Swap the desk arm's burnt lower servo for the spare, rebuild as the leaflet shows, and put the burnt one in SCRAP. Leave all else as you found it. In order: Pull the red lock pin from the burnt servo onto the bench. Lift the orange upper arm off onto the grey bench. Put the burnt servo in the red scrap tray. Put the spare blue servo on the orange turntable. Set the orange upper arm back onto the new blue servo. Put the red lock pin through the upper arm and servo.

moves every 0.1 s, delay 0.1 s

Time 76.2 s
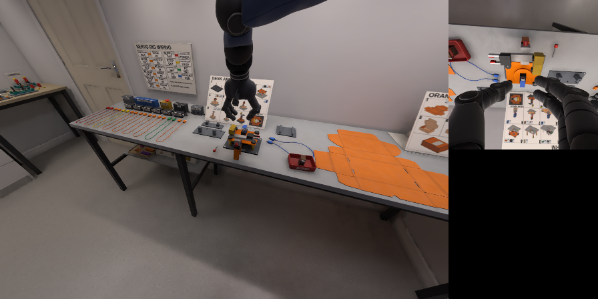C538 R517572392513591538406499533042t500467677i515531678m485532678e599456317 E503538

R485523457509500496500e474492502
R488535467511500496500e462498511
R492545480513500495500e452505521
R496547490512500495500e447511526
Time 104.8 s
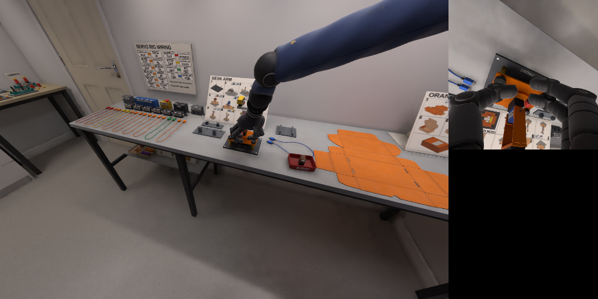C538 R525606401492592538401496488020t500478659i515520660m485520660e621478326 E503538

R503499509
R503498508
R502498508e500501501
R501499506
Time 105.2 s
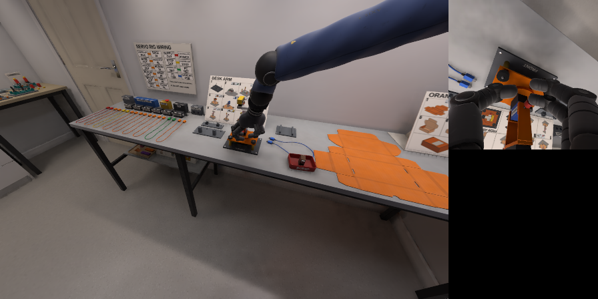C538 R527606405492592537401496488020t500478659i515520660m485520660e621480326 E503538

R500498504
R500499501
hold
hold
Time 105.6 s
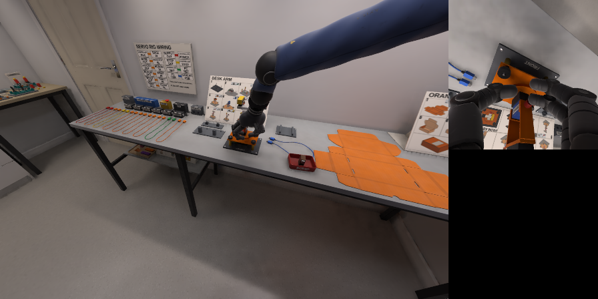C538 R527606407492592538401496488020t500478659i515520660m485520660e621479326 E503538

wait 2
R500498500
R500498501
hold
R499499500
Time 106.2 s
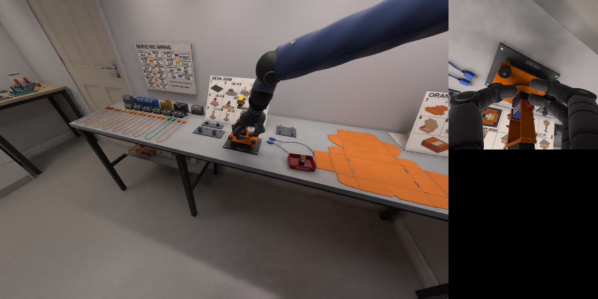C538 R527606407492592538401496488020t500478659i515520660m485520660e621479326 E503538

hold
hold
hold
R499499500m500500499
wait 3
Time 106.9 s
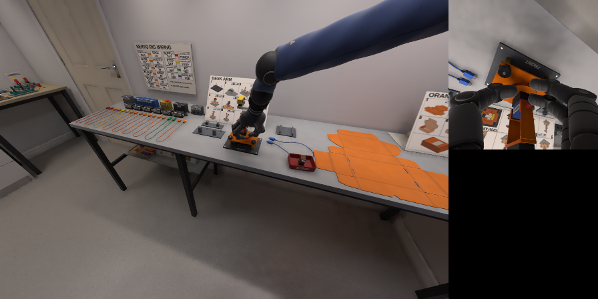C538 R527606407492592538401496488020t500478659i515520660m485520660e621480327 E503538

R496498490t500492500i500508500m500509500
R493497481t500484503i500517504m500519504
R490492475t500482508i500519509m500521509
R489486471t500486508m500513509e498489492
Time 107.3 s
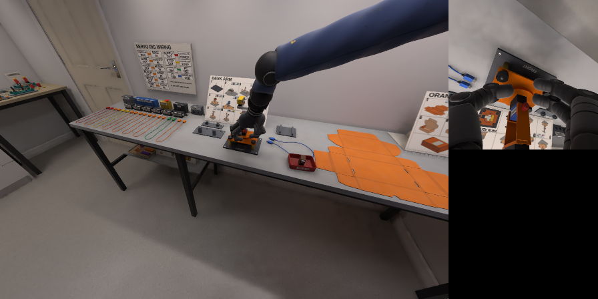C538 R526606404492592538401496488034t500472659i515527661m485528660e621479326 E503538

R489478471e498483487
R489472472e499482485
R490472475t500497502e499484485
R492476478t500500501
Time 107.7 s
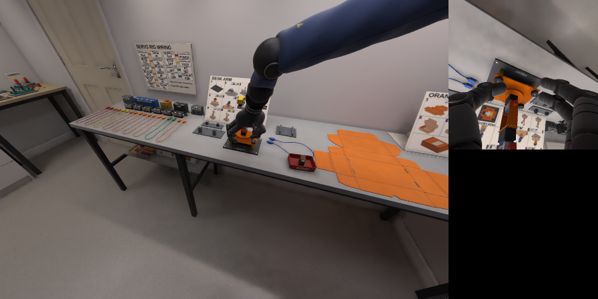C538 R522597392492592538401496488061t500458667i515540669m485541669e620472321 E503538

R493481485t500501500
R495487489
R497492494t500501499
R498495496
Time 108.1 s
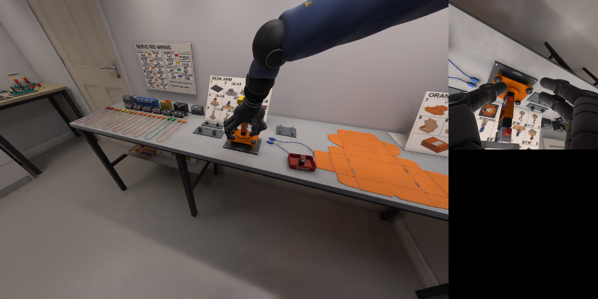C538 R519589385492592538401496488060t500458668i515540669m485541669e620467316 E503538

R498497497
hold
hold
hold
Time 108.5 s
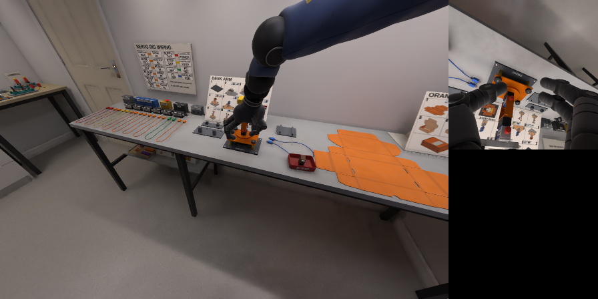C538 R519588384492592538401496488060t500458668i515540669m485541669e620466315 E503538

hold
hold
hold
hold
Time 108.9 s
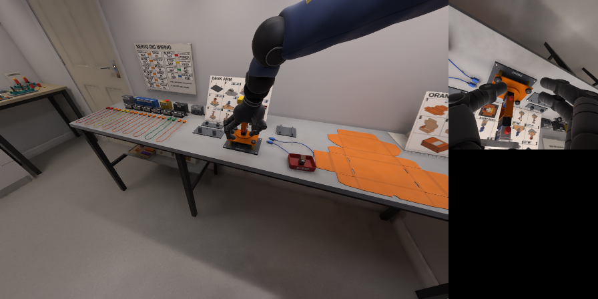C538 R519588384492592538401496488060t500458668i515540669m485541669e620466315 E503538

hold
hold
hold
hold
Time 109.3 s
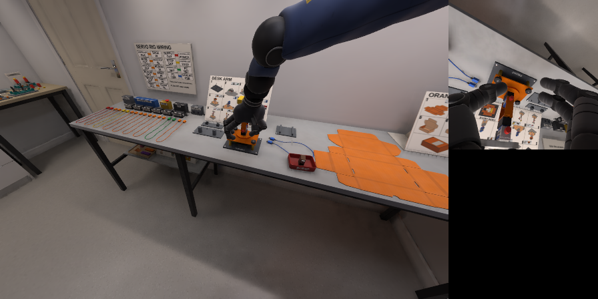C538 R519588384492592538401496488060t500458668i515540669m485541669e620466315 E503538

done
